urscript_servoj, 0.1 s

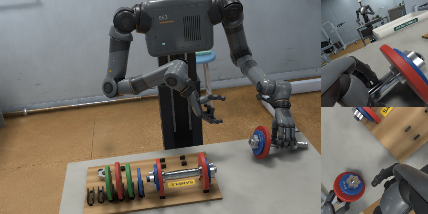R joints 5 21 -47 129 31 -77 141, 392 97 1032, 0 96 -27, 27 -26 -93, 47, tips 17 3 124, 27 89 125, 6 44 75, -13 40 66. L joints -25 17 0 116 32 -43 1, 452 308 887, 20 -27 -94, -98 -6 -19, 38, tips 17 -21 124, 26 -74 125, 6 -76 125, -15 -74 121. Torso joints 799. Base. Camera 1741 -213 1775, -89 5 -46, 11 99 -9
servoj([0.0897, 0.3643, -0.8261, 2.2532, 0.5335, -1.3497, 2.4560]) # right
rq_move(130) # right
set_thumb([0.017, 0.003, 0.124]) # right
set_index([0.027, 0.089, 0.125]) # right
set_middle([0.006, 0.044, 0.075]) # right
set_ring([-0.013, 0.040, 0.066]) # right
servoj([-0.4292, 0.2940, 0.0035, 2.0278, 0.5590, -0.7469, 0.0234]) # left
rq_move(154) # left
set_thumb([0.017, -0.021, 0.124]) # left
set_index([0.026, -0.074, 0.125]) # left
set_middle([0.006, -0.076, 0.125]) # left
set_ring([-0.015, -0.074, 0.121]) # left
set_torso([0.799])
set_base([0.000, 0.000, 0.0000])

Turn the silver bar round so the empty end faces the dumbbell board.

servoj([0.1195, 0.4260, -0.7860, 2.2664, 0.6109, -1.3457, 2.3465]) # right
rq_move(162) # right
set_thumb([0.017, 0.012, 0.124]) # right
set_index([0.027, 0.083, 0.125]) # right
servoj([-0.4118, 0.2257, 0.0170, 2.0142, 0.4920, -0.7537, 0.0465]) # left
rq_move(168) # left
set_thumb([0.017, -0.027, 0.124]) # left
set_index([0.026, -0.075, 0.125]) # left
set_ring([-0.015, -0.069, 0.121]) # left
set_base([0.000, 0.000, -0.0006])
